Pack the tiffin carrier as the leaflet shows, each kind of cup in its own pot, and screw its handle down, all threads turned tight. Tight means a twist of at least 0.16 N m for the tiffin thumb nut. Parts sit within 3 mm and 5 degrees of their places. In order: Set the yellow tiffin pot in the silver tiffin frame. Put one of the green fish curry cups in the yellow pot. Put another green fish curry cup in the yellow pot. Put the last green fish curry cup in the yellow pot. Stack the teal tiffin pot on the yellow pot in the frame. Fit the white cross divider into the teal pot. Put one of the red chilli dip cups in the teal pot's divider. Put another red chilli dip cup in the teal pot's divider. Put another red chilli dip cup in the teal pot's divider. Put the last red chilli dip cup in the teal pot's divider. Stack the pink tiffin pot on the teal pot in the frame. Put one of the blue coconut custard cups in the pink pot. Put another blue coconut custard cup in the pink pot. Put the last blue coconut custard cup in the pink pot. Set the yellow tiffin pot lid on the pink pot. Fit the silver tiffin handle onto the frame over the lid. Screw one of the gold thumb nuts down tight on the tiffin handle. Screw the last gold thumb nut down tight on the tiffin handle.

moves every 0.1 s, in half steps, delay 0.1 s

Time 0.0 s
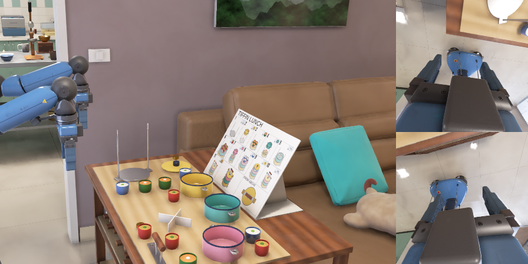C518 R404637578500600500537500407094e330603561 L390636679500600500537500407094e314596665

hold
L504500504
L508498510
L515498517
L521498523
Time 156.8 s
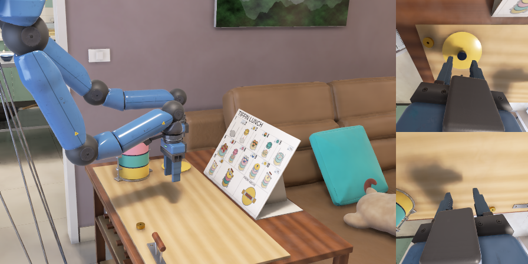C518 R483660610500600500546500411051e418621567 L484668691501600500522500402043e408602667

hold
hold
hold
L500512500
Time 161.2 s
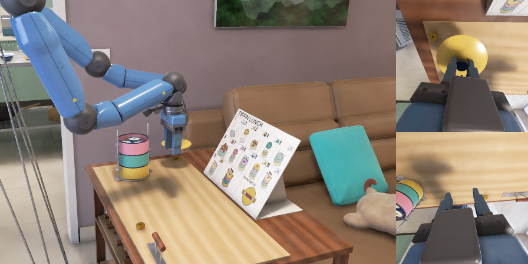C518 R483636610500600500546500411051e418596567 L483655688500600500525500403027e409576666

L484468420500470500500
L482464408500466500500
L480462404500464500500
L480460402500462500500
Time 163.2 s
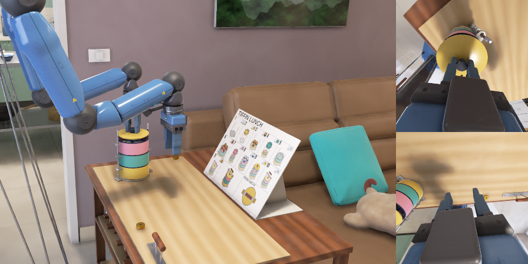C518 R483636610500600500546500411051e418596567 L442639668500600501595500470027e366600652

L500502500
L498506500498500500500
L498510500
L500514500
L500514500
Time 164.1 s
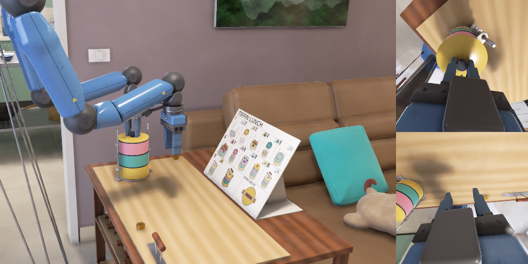C518 R483636610500600500546500411051e418596567 L442643668500600500595500470027e365601652

hold
L500500500
hold
hold
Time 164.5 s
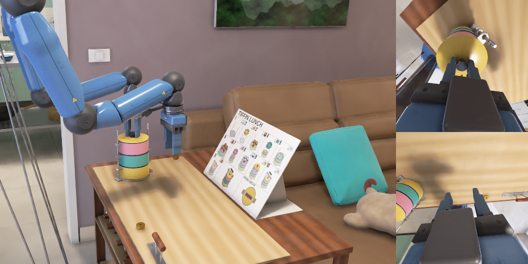C518 R483636610500600500546500411051e418596567 L442643668500600500595500470043e365601652

hold
hold
R500504484500508500485 L500492500
R497510464502520498500 L500484500
R497518438502534496500 L498474504500502500500
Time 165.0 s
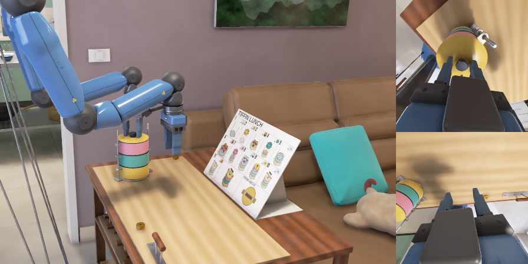C518 R483636607500600500542500409051e416597565 L442642668500600500595500470043e366601652

R494526416504546494500 L496466512500508500500
R494530402504554494500 L489470536500520500500
R494530396504558494500 L483482564500534500500
R494530396506560494500 L484494588500546500500
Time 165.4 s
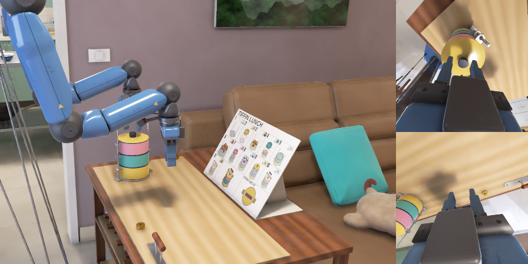C518 R482642588505600503507502400036e406601555 L440636674500600500591500459043e367600654

R494532398506558496500 L490500600500552500500
R496532398506558496500 L508506604502556500500
R496532396506558496500 L526508603502556500500
R496532394508558496500 L536510599502554502500
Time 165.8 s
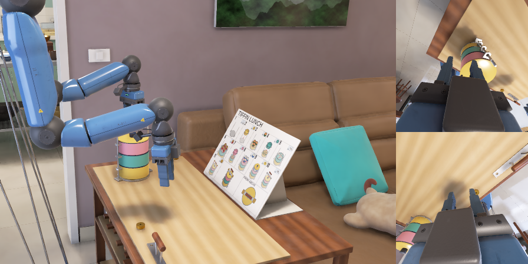C518 R480649566510599505463508407036e396602550 L440637695500600499568499427043e373598662

R496532394508558496500 L538510591502552500500
R496532396508558496500 L531508569502540500500
R494532396510558496500 L521504544502524500500
R494530398510556498500 L510502520502512498500
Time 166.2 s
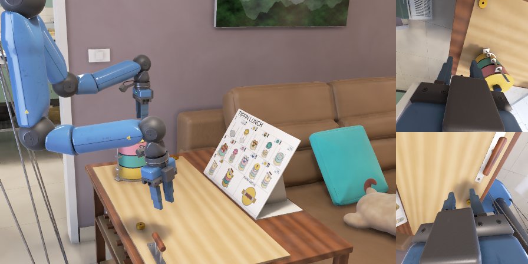C518 R480656543515599507428516433036e391603549 L447639713499600500541500409043e382592671

R494528406510552498500
R497520430506538498500
R499512456504524498500
R502506478
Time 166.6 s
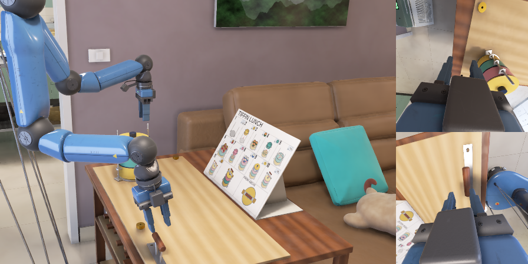C518 R478662524520598508409521464036e392602548 L448639714500600500537500407043e382592671

R502502492500504500500 L500500502
hold
hold
hold
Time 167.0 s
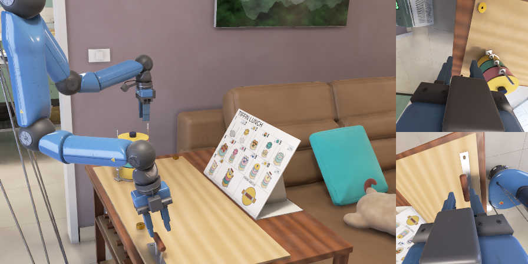C518 R479662523520598508409521465036e393602548 L448639714500600500538500407043e382592671

hold
R498508500
R498516502
R498524504
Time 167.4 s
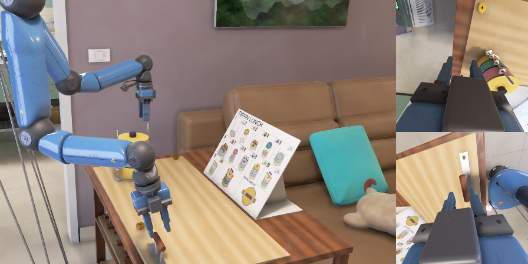C518 R478665524520598508409521465036e392602548 L448639714500600500538500407043e382592671

R500530502500498500500
R500532502
R500528500
R498520500
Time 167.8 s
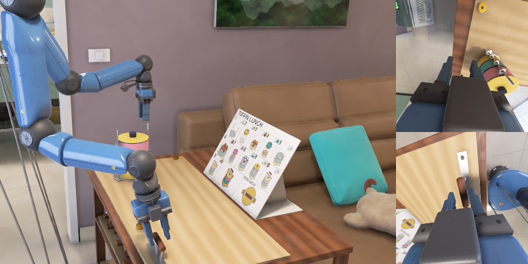C518 R478671524519598508409521464036e393602548 L448639714500600500538500407043e382592671

R498510500
R500504500
hold
hold
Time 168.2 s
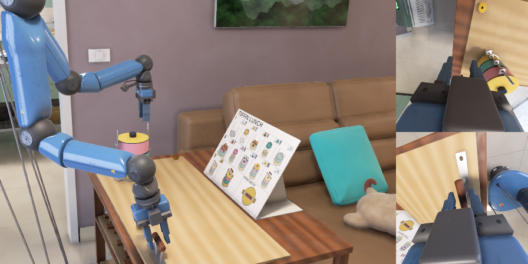C518 R478672524520598508409521464036e393602548 L448639714500600500538500407043e382592671

R500500500500500500473
hold
hold
hold
hold
